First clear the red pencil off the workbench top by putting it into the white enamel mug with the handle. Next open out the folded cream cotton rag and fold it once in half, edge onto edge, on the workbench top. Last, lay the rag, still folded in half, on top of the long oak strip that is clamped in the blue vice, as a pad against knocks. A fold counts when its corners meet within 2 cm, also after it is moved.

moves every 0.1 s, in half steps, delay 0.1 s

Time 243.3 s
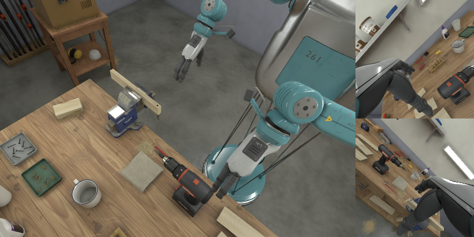C555 R522638402500600500434500425096t515488623i521606624m504606625e535547480 L542622298500600500566500575096t515512623i521394624m504394625e629588304

hold
Rm500498500
Ri498500500m500481499
Ri496500500m500456485
Ri495500500m501445462
Rm502460457
Ri498500500m502483469
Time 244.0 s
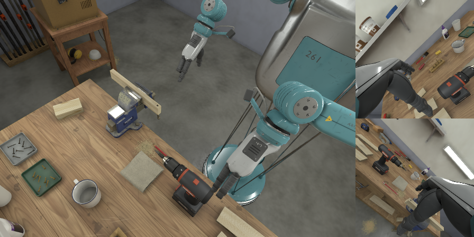C555 R522638402500600500434500425076t515488623i517605624m505552599e535547480 L542622298500600500566500575096t515512623i521394624m504394625e629588304

Rm501496487
Rm500499493
Ri500499500
Rt500506501i500494501m500500497 L505492506498506501500t500494501i500506501m500506500
Rt500511501i499489501 L512482516496518505500t500489501i500511501m500512500
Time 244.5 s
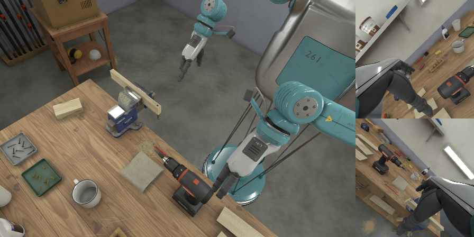C555 R522638402500600500434500425071t515488623i516604624m506543575e535547480 L542621298500600500566500575096t515512623i521395624m504394625e629588304

Rt500512501i500486498 L520472525493526508500t500489501i500512501m500512500
Rt500511499i500486492 L523466530493532511500t500488500i500512500m500512500
Rt500510493i500487485 L523462533493534511500t500488500i500511500m500512500
Rt500512485i501489485 L524462534493534511500t500488500i500511500m500512500
Rt500511484i501490491 L524464534492534509500t500488500i500511500m500512500
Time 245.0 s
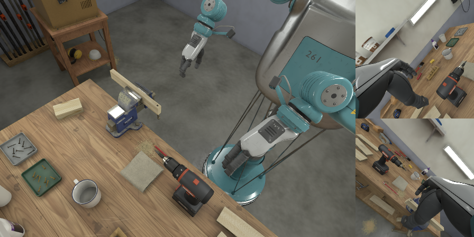C555 R522638402500600500434500425040t515507621i515580613m506544574e535547480 L546613305491599495583511555064t515493624i521414626m504414625e637589298

Rt501510489i502490497 L525464532492534509500t500489500i500511500m500512500
Rt501512495i501490500 L525464532493534511500t500491500i500505500m500505500
Rt501510498i500495500 L525462532493534511500t500498500i500505500m500505500
Rt501510499i500495500 L525464532493534508500t500497500m500502500
Rt501507500i501496500 L525462532493534508500i500504499
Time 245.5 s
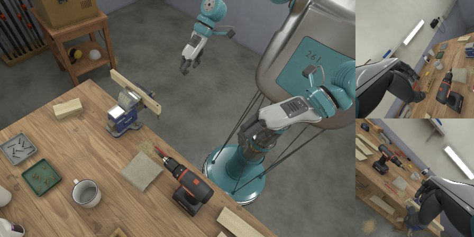C555 R522638402500600500434500425016t517524606i517568608m506544574e535547480 L553603314479597492594522526040t515481625i521426626m504426625e645589292

Rt500499500i500498499 L522466531495532509500t501489498i500508498m500504499e528490484
Rt500502498i502490496m500500498 L521470527495530509500t500498500i500501500m500501500
Rt500499500i500499500m501500500 L513478517495520506500t500502500i500497501
Rt501502500m500500501 L506490508497510502500
Rt501506498i500497499m500500499 Lm500499500
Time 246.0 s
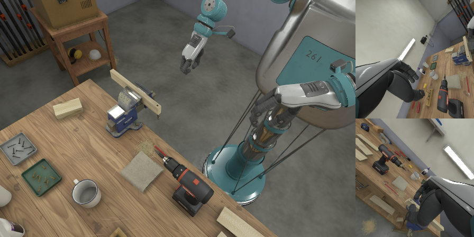C555 R522638402500600500434500425009t517529606i518561607m507543574e535547481 L557596320471595492595530502034t515477624i521429625m504429625e651587289

Rt500502500i499501500m499500500
Ri500502501
Rm500500501
hold
R494500499500502500500
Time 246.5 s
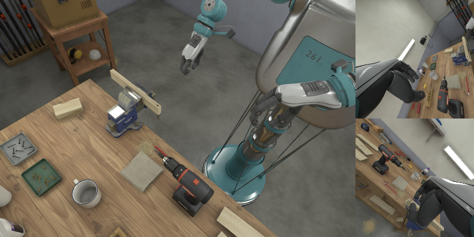C555 R522638402500600500434500425008t518531606i518563608m506543574e535547480 L557596320471595492596529501036t515479624i521428626m504428625e651587289

R490498500497504500500e505510509
R486498498497508500500e503516510
R483498498494510499500e504520515
R479498496494510499500e503524513
R479498493494510499500e501530514
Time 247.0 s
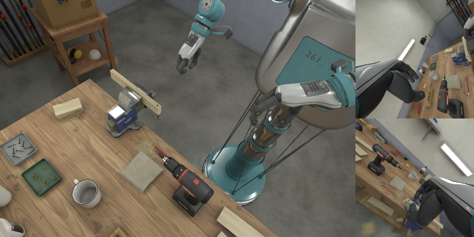C555 R518637402501600497430498429008t518531606i518564608m506543574e536550482 L557596320471595492596529501036t515479624i521428626m504428625e651587289

R478500492493512498500e500534513
R477500487492512496500e499538511
R477500483494510495500e495540506 L500500500
R478500479492510493500e494546502
R481500472492508493500e491546502
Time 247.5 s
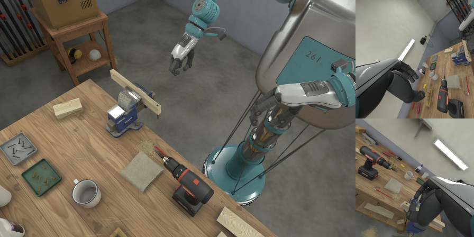C555 R513637398504600491423497436008t518531606i518564608m506543574e535559485 L557596320471595492596529501036t515479624i521428626m504428625e651587289

R484498467492506493500e486546488
R487496460494504492500e481540485
R489494453495502494500e479538476
R491490449495498494500
R494484446496496495500
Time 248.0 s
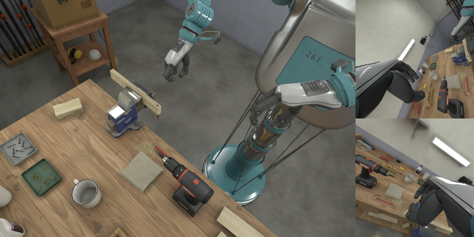C555 R509636388510598485421498439008t518531606i518564608m506543574e531571482 L557596320471595492596529501036t515479624i521428626m504428625e651587289

R495480445498494497500e472528461
R494476444500492497500e470510455
R494470444502490499500e469494451
R497466447503490500500e472484451
R498462451504490505500e475480451
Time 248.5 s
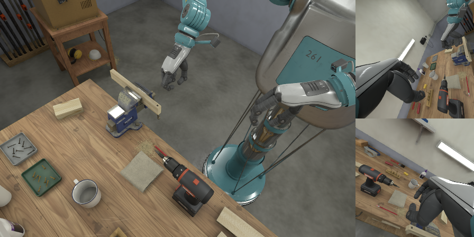C555 R508630373514598486425501434008t518531606i518564608m506543574e524576471 L557596320471595492596529501036t515479624i521428626m504428625e651587289

R494460456505490506500e478476456
R493458462508490507500e482472458 Le502500499
R491456466508490507500e487466460 Le502498499
R491456472506492508500e491464462
R490458477507494509500e494462472
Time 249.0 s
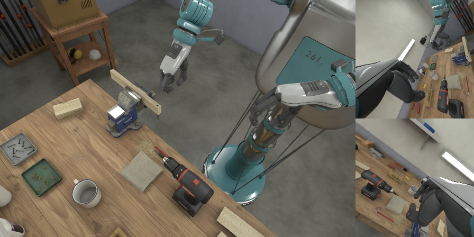C555 R506620363509599492431501427008t518531606i518564608m506543574e519569459 L557596320471595492596529501036t515479624i521428626m504428625e651587289

R492460483507496509500e496464475
R492462486506496508500e498468481
R493468491505498506500e499474483
R492472493505498506500e501472489
R494478495504498505500
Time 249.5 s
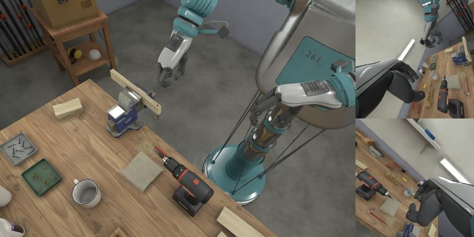C555 R504610359502600498434500425008t518531606i518564608m506543574e518560453 L557596320471595492596529501036t515479624i521428626m504428625e651587289

R495484496502500503500
R499492498501500502500
hold
R500500500
hold
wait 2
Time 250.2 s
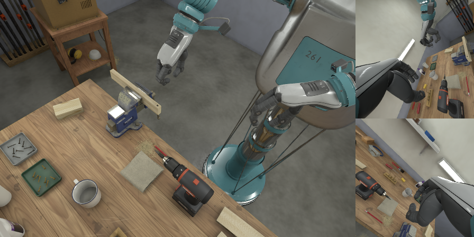C555 R503607359500600500434500425008t518531606i518564608m506543574e518557451 L557596320471595492596529501036t515479624i521428626m504428625e651587289

R500506500 L500506500
R500514500e497526500 L500514500e497522502
R500524500e496546498 L500524500e495536504
R498532501e496556498 L500532500e492544503
R497538500e496558498 L499536498e494548502
R500546500e496564498 L500546500e494556502
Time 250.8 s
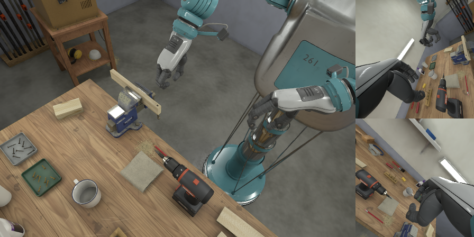C555 R503612359500600500434500425008t518531606i518564608m506543574e518565451 L557600320471595492596529501036t515479624i521428626m504428625e650593289

R500552500e496568498 L500554500e497560502
R500558500e496568498 L498558501e497562502
R500552500e496562498 L498550501e496556501
R500548500e496558498 L500548500502500499500e496554501
R500542500e496552498 L502542499e497548500
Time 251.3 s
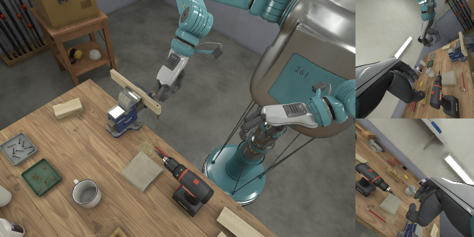C555 R503627359500600500434500425008t518531606i518564608m506543574e516585451 L557615320471595492596529501036t515479624i521428626m504428625e649611290

R500540500e498548497 L500540500e496544498
R500540500e498550497 L499540498e496546498
R500542500e496550498 L499542498e496548498
R500544500e496552498 L500544500e496548498
R500542500e496552498 L500542500e496548498
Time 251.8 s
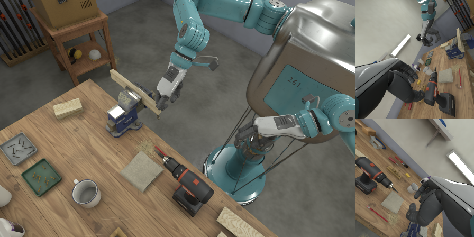C555 R503637359500600500434500425008t518531606i518564608m506543574e516596451 L557625320471596493596529501036t515479624i521428626m504428625e648621289

R500542500e495550496 L500540500e496546498
R500540500e496546498 L500540500e495544496
R500544500e495550496 L500544500e495548496
R500542500e495552496 L500542500e493550498
R500542500e495552496 L500542500e493550498
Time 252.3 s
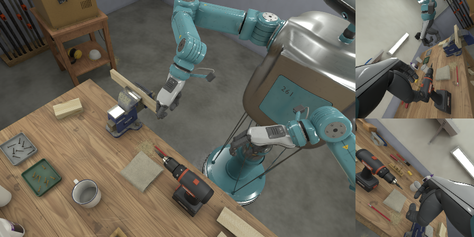C555 R503648359500600500434500425008t518531606i518564608m506543574e515609450 L557636320471596493596529501036t515479624i521428626m504428625e647633289

R500544500e495552496 L500544500e493550498
R500544500e495552496 L500544500e495550496
R500540500e495548496 L500540500e492546496
R500542500e495550496 L498542501e492548496
R500542500e495550496 L498542501e492548496
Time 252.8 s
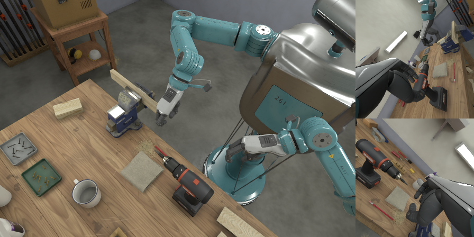C555 R503659359500600500434500425008t518531606i518564608m506543574e514622450 L557648320471596493596529501036t515479624i521428626m504428625e645646288

R500542500e495550496 L500542500e492546496
R500540500e495548496 L502538499e491546495
R500542500e494554495 L500542500e491550495
R500544500e494556495 L500544500e489552496
R500540500e494554495 L500540500e489550496
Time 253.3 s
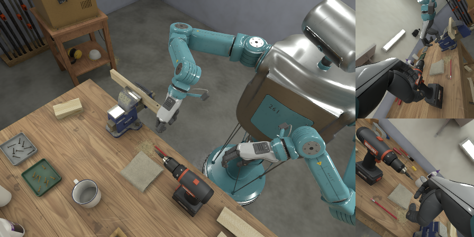C555 R503670359500600500434500425008t518531606i518564608m506543574e512636449 L557659320471596493596529501036t515479624i521428626m504428625e643659287

R500530500e494550495 L500530500e485542494
R501520502e495540494 L501520502e488532497
Re496526495 L501512502e493520501
L501502502498500501500e497508502
hold
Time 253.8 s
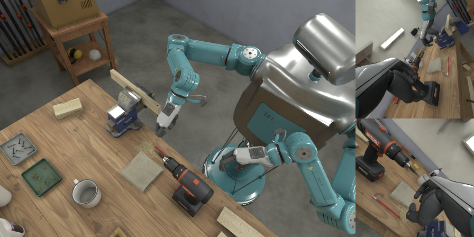C555 R503677359500600500434500425008t518531606i518564608m506543574e511647448 L557666320471596493596529501036t515479624i521428626m504428625e640669286

hold
hold
R500506500 L499506498
R500516500e498528494 L499516498e496520501
R499532498e494554489 L499532498502500499500e490540500
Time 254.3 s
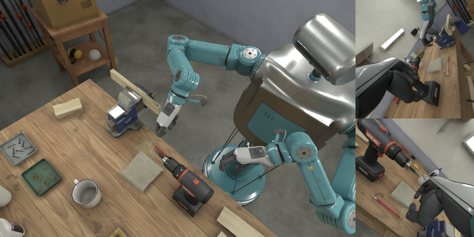C555 R503677359500600500434500425008t518531606i518564608m506543574e511648448 L557666320471595492596529501036t515479624i521428626m504428625e640669286

R498550497e493568488 L499548498e487558500
R496556498e494568492 L499556498e489564499
R500558500e495568494 L500558500e489566499
R501552502502500499500e494562492 L498550501e488560497
R500546500e494556492 L497544500e486552495
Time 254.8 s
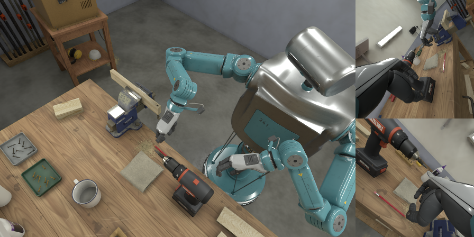C555 R503690359500600500434500425008t518531606i518564608m506543574e510664447 L557678320471596493596529501036t515479624i521428626m504428625e638684286

R500540500e492552493 L500540500e486548495
R500538500e494552495 L503538500e484548495
R501534502500500503500e492554493 L501534502e481546495
R501522502e493548491 L501522502e478536497
Re497528492 Le484518499
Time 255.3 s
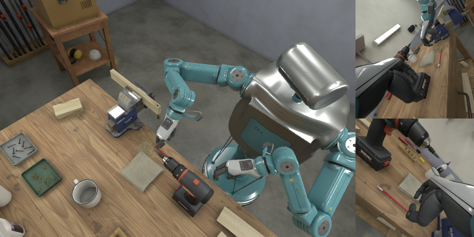C555 R503700359500600500434500425008t518531606i518564608m506543574e508678445 L557689320471595493596529501036t515479624i521428626m504428625e633697284

L501500502498500501500
hold
R500502500
hold
hold
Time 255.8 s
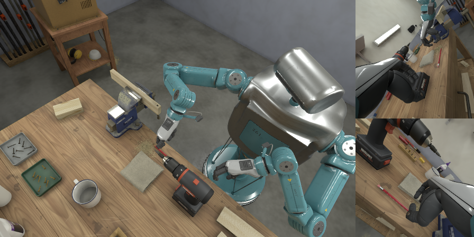C555 R503701359500600500434500425008t518531606i518564608m506543574e508682444 L557689320471595492596530501036t515479624i521428626m504428625e632699284

Re499488506
Re498470514
Re499458518
Re499460516
Re501464514 L500500500
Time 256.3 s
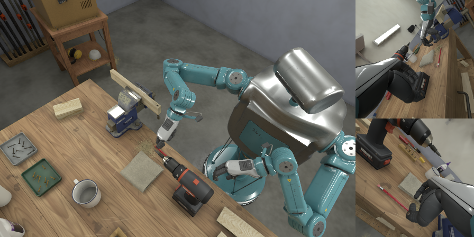C555 R503701359500600500434500425008t518531606i518564608m506543574e508677446 L557690320471595492596529501036t515479624i521428626m504428625e632699284

Re501468512
Re502470509
Re502472509
Re502472506
Re502474506
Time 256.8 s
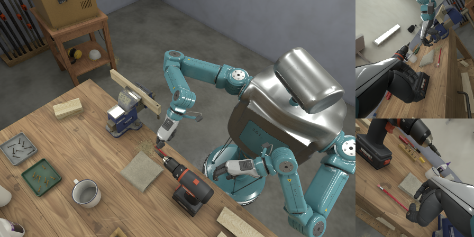C555 R503701359500600500434500425008t518531606i518564608m506543574e508668449 L557690320471595492596529501036t515479624i521428626m504428625e632699284

Re502476506
Re502478503
Re502478506
Re502476506
Re502476503
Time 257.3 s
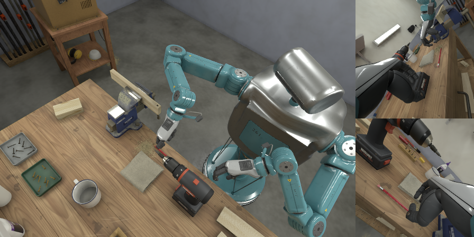C555 R503701359500600500434500425008t518531606i518564608m506543574e509662450 L557690320471595492596529501036t515479624i521428626m504428625e632699284

Re504476502 Le502498499
Re504474502 Le502498496
Re506476501
Re506474501
hold
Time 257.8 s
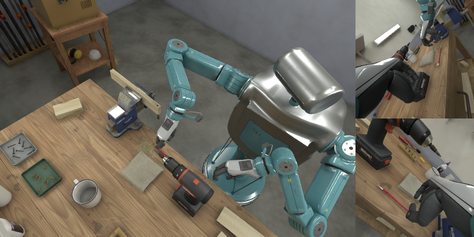C555 R503701359500600500434500425008t518531606i518564608m506543574e510655451 L557690320471595492596529501036t515479624i521428626m504428625e632699284

hold
hold
hold
hold
R487530500
R474560500499500498500
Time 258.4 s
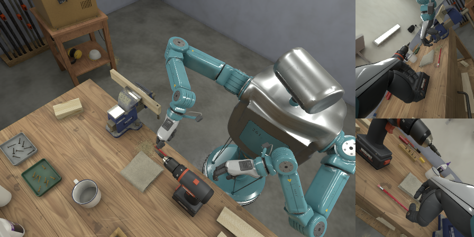C555 R503701359500600500434500425008t518531606i518564608m506543574e510653451 L557690320471595492596529501036t515479624i521428626m504428625e632699284

R473574501
R480568500
R492558499
R497546500
R500526500
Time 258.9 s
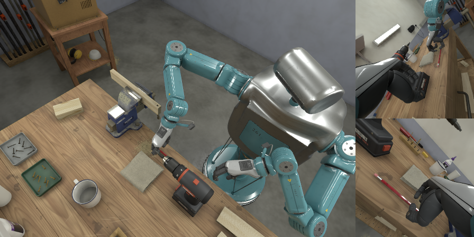C555 R498717359501600500434500425008t518531606i518564608m506543574e509658450 L557690320471595492596529501036t515479624i521428626m504428625e632699284

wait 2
R500500500
hold
R500502500
R500504500
R500506500
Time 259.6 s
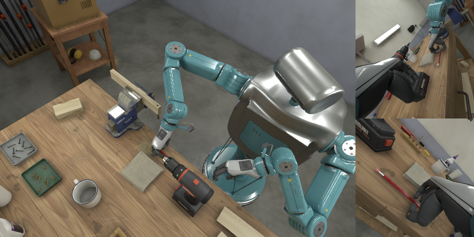C555 R498721359500600500434500425008t518531606i518564608m506543574e509659450 L557690320471595492596529501036t515479624i521428626m504428625e632699284

R500508500
R500508500
R500508500
R500500500
Ri499501501
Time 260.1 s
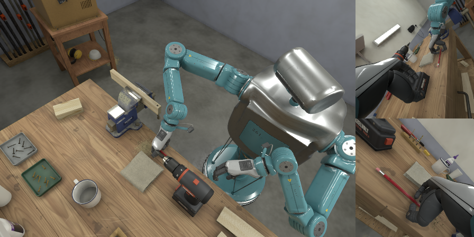C555 R498722359500600499434500425008t518531606i518563607m506543574e509660450 L557690320471595492596529501036t515479624i521428626m504428625e632699284

hold
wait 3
Rt500503500i500497500
Rt500505500i501495500
hold
Ri501495500
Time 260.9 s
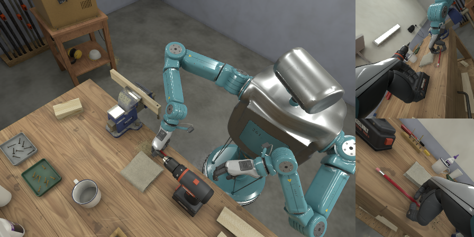C555 R498722359500600500434500425003t518534606i518560608m506543574e509660450 L557690320471595492596529501036t515479624i521428626m504428625e632699284

Ri500495500
Rt500501500i500495500
Rt500502500i500495500
Rt500498500i500499500
Rt500500499i500499499m500500499
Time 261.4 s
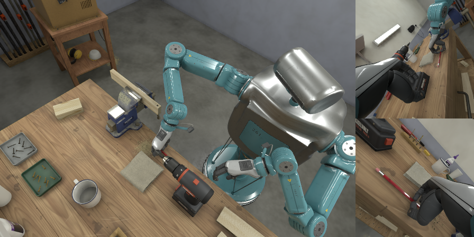C555 R498722359500600500434500425000t518536606i519554608m506543574e509659450 L557690320471595492596529501036t515479624i521428626m504428625e632699284

R501504502t501502498i501498498m500500497
hold
R500502500t500503499i500497499m500500497
Rm500500497
Rm500500497
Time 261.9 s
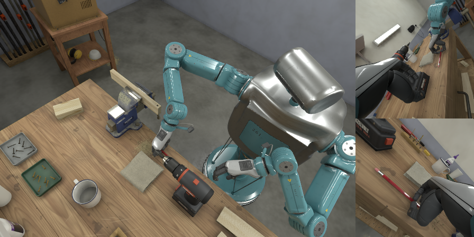C555 R498722359500600500434500425000t518536605i519554607m506544570e509660450 L557690320471595492596529501036t515479624i521428626m504428625e632699284

R498504501m500500497
Rm500500497
hold
Rm500501498
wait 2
R498492501
R496478498
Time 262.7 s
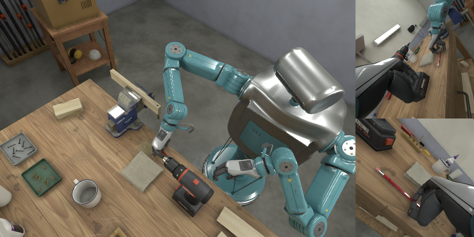C555 R498722359500600500434500425000t518536606i519554607m506545565e509660450 L557690320471595492596529501036t515479624i521428626m504428625e632699284

R475454484502498506500
R453438468505496514500
R438428457508494517500
R433424453510494520500
R433420453511492524500e495448441
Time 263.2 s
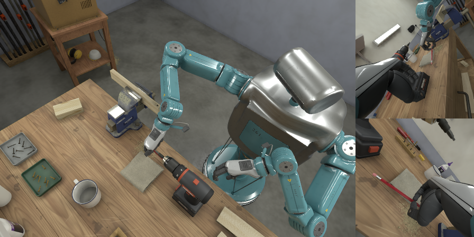C555 R487708352491600504437498423000t518536606i519554608m506545565e507655444 L557690320471595492596529501036t515479624i521428626m504428625e632699284

R438420452512492529500
R442418451515494532500
R445418452517494535500
R446416453518494537500
R449416454518494537500
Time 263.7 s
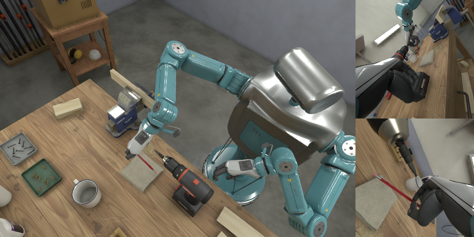C555 R470686340465592516443492418000t518536606i519554608m506545565e507642428 L557690320471595492596529501036t515479624i521428626m504428625e632699284

R449418454518496537500e518458432
R447424455518494537500e520464434
R443436456517490535500e516480442
R437454458516488533500e513492445
R429476461516484533500
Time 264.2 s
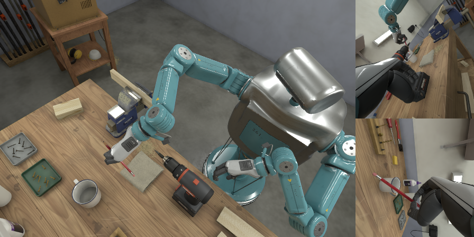C555 R455666329437573526452489413000t517536606i519554608m506545565e511633410 L557690320471595492596529501036t515479624i521428626m504428625e632699284

R425494462515480532500
R422508464515478532500
R419516464513476530500
R419520464513474530500
R420520466513476530500
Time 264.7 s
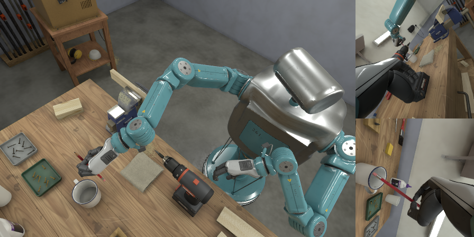C555 R434664319415549521471491405000t517536606i519554608m506545565e511639398 L557690320471595492596529501036t515479624i521428626m504428625e632699284

R425520469514478527500
R436518473510480523500
R461510485505488514500
hold
hold
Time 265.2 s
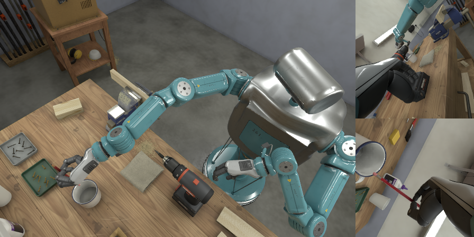C555 R419667312405531511487496401000t517536606i519554608m506545565e513651386 L557690320471595492596529501036t515479624i521428626m504428625e632699284

hold
hold
hold
R508526497500496500500
R512550493500494500500
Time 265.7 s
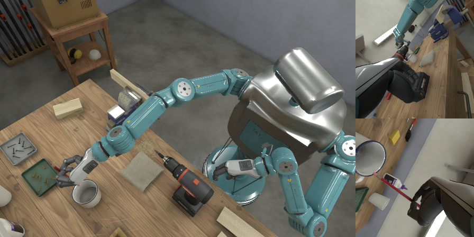C555 R419667312405531511487496401000t517536606i519554608m506545565e513651386 L557690320471595492596529501036t515479624i521428626m504428625e632699284

R514562495
R514558495500496500500
R514554495
R510548497
R509546498
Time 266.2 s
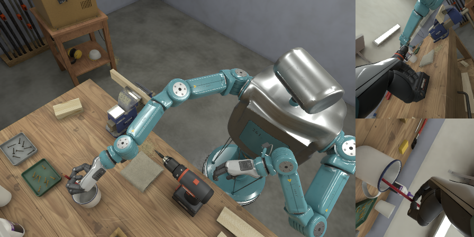C555 R422682310405530507491496400000t517536606i519554608m506545565e510656390 L557690320471595492596529501036t515479624i521428626m504428625e632699284

R507540499
R504524502
hold
R500500500
hold
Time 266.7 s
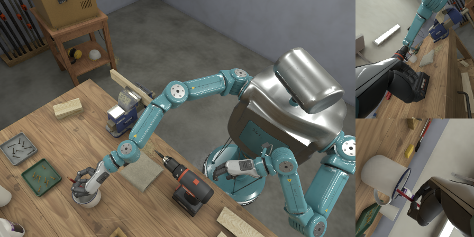C555 R424689310405530507491496400000t517536606i519554608m506545565e509660391 L557690320471595492596529501036t515479624i521428626m504428625e632699284

hold
Rt500501500i500498499
Rt499500500i500499500
Rt500499500i500501500
Rt500498500i500502500
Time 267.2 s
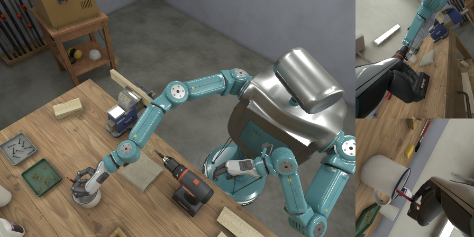C555 R424689310405530507491496400000t517536606i519554608m506545565e509660390 L557690320471595492596529501036t515479624i521428626m504428625e632699284

Rt501497501i500503500
Rt500495501i499507500m500500502
Rt499490501i498512500m500499505
Rt499489501i498514500m500499507
hold
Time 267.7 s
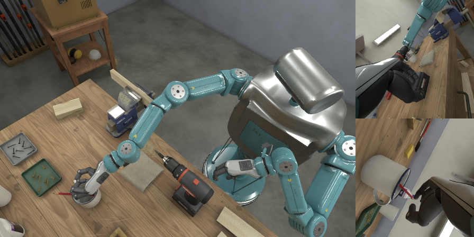C555 R424689310405530507491496400012t517527607i518564608m506544569e509660390 L557690320471595492596529501036t515479624i521428626m504428625e632699284

Rt500496500m500500504
Rt500499499
hold
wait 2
R511470511499500498500 L480508510499500498500e490486500
R521440524496500495500 L460518521496498498500e478472502
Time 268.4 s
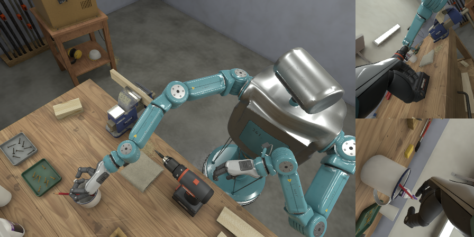C555 R424689310405530507491496400021t517522606i517572608m506544574e509660390 L557690320471595492596529501036t515479624i521428626m504428625e632699284

R531436539491502485500 L449522529495498496500e470460501
R537452545486502473500 L445526530494498495500e465466510
R539468543481500466500 L439528529494498495500e457480526
R536476543480502465500 L436528532495498496500e454492536
R532486541480502465500 L434528529495500496500
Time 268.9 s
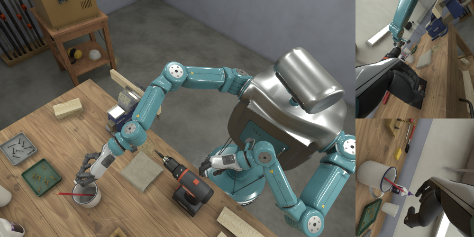C555 R432677319411546504489488401021t517522606i517572608m506544574e506648407 L544696326475596487597525502036t515479624i521428626m504428625e623691286

R531488537480502465500 L433530524
R532488538480502465500 L430528521498504497500e465478527
R532486541483502465500 L431528518498506497500e468458517
R531488539483502465500 L430524511500506497500e470450513
R529490538480502465500 L431526508502508499500e471452518
